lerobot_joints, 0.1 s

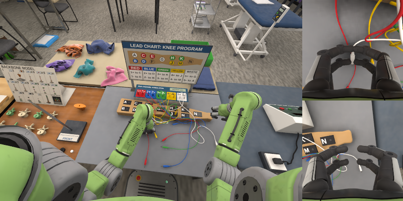R joints 24 -23 71 66 46 -122 120, 490 -361 895, 25 -5 -97, -18 -98 0, 20, tips 19 -17 131, 18 18 131, -18 18 131, -18 -18 130. L joints -21 -17 33 88 133 131 -104, 396 73 769, 0 -1 -100, 22 -98 1, 0, tips 18 6 130, 18 -4 129, -18 -10 129, -18 10 129. Torso joints 707. Base. Camera 104 7 1543, 57 6 -82, 11 -99 0
{"right_j1.pos": 23.7, "right_j2.pos": -23.4, "right_j3.pos": 71.0, "right_j4.pos": 65.7, "right_j5.pos": 45.5, "right_j6.pos": -122.2, "right_j7.pos": 119.9, "right_grip.pos": 16, "right_thumb_x.pos": 18.7, "right_thumb_y.pos": -17.4, "right_thumb_z.pos": 130.8, "right_index_x.pos": 18.4, "right_index_y.pos": 18.2, "right_index_z.pos": 130.9, "right_middle_x.pos": -18.4, "right_middle_y.pos": 17.8, "right_middle_z.pos": 130.6, "right_ring_x.pos": -18.4, "right_ring_y.pos": -17.7, "right_ring_z.pos": 130.3, "left_j1.pos": -21.3, "left_j2.pos": -17.2, "left_j3.pos": 33.5, "left_j4.pos": 87.9, "left_j5.pos": 132.7, "left_j6.pos": 130.9, "left_j7.pos": -103.6, "left_grip.pos": 0, "left_thumb_x.pos": 18.1, "left_thumb_y.pos": 6.0, "left_thumb_z.pos": 129.5, "left_index_x.pos": 18.4, "left_index_y.pos": -4.0, "left_index_z.pos": 129.3, "left_middle_x.pos": -18.4, "left_middle_y.pos": -10.0, "left_middle_z.pos": 129.0, "left_ring_x.pos": -18.4, "left_ring_y.pos": 9.8, "left_ring_z.pos": 129.0, "t1.pos": 706.7, "forward.pos": 0.0, "left.pos": 0.0, "turn_left.pos": 0.0}

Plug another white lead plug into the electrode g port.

{"right_j1.pos": 23.6, "right_j2.pos": -23.4, "right_j3.pos": 70.9, "right_j4.pos": 65.7, "right_j5.pos": 45.5, "right_j6.pos": -122.2, "right_j7.pos": 119.9, "right_grip.pos": 15, "right_thumb_x.pos": 18.7, "right_thumb_y.pos": -17.3, "right_thumb_z.pos": 130.8, "right_index_x.pos": 18.4, "right_index_y.pos": 18.2, "right_index_z.pos": 130.7, "right_middle_x.pos": -18.4, "right_middle_y.pos": 17.9, "right_middle_z.pos": 130.8, "right_ring_x.pos": -18.4, "right_ring_y.pos": -17.6, "right_ring_z.pos": 130.2, "left_j1.pos": -18.3, "left_j2.pos": -20.8, "left_j3.pos": 35.2, "left_j4.pos": 89.6, "left_j5.pos": 132.2, "left_j6.pos": 130.9, "left_j7.pos": -111.8, "left_grip.pos": 0, "left_thumb_x.pos": 18.3, "left_thumb_y.pos": -11.5, "left_thumb_z.pos": 115.7, "left_index_x.pos": 18.4, "left_index_y.pos": 22.1, "left_index_z.pos": 106.8, "left_middle_x.pos": -18.4, "left_middle_y.pos": 15.4, "left_middle_z.pos": 109.9, "left_ring_x.pos": -18.4, "left_ring_y.pos": -16.0, "left_ring_z.pos": 109.1, "t1.pos": 706.7, "forward.pos": 0.0, "left.pos": 0.1, "turn_left.pos": 0.0}
